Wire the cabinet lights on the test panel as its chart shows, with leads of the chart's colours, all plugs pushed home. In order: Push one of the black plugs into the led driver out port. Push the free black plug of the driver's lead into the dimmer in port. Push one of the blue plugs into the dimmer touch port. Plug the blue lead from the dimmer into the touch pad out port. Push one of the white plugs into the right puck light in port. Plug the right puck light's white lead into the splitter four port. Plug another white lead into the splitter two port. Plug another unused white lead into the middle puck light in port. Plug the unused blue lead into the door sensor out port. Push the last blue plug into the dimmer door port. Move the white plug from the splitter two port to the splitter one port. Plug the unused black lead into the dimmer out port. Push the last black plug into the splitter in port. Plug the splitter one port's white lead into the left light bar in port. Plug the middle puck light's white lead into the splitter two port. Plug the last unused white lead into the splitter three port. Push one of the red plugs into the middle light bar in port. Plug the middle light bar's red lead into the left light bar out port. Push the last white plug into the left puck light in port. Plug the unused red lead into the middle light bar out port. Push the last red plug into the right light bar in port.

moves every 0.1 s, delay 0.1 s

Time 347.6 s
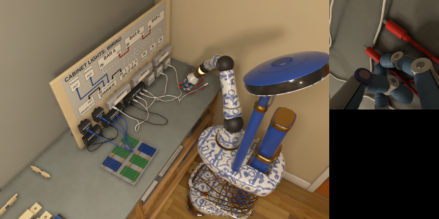C549 R535834600443582505582557492013t500528602i507499642m492499642e583729537

hold
R500486500
R500470500
R499457499
R499451499500501500500
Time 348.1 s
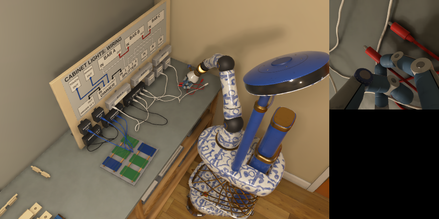C549 R535826600443582506582557492013t500528602i507499642m492499642e584725531

R499446498500502500500
R499443497499502500500
R499441497499504499500
R499441497500505499500
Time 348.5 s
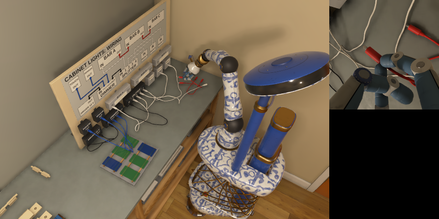C549 R535802599443582507581557490013t500528602i507499642m492499642e585718520

R498441496500506500500
R498442496499507500500
R498442496499509499500
R497442496500509499500
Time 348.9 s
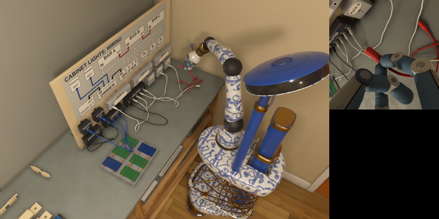C549 R534777598445583513580556481013t500528602i507499642m492499642e587714510

R497442496500510500500
R497442496500511500500
R498443495500511501500
R498444495500510501500
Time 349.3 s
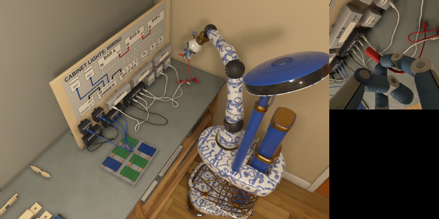C549 R533752596448583521577556469013t500528602i507499642m492499642e589712505

R498446496500509501500
R498452497500507501500
R499471498500504500500
hold
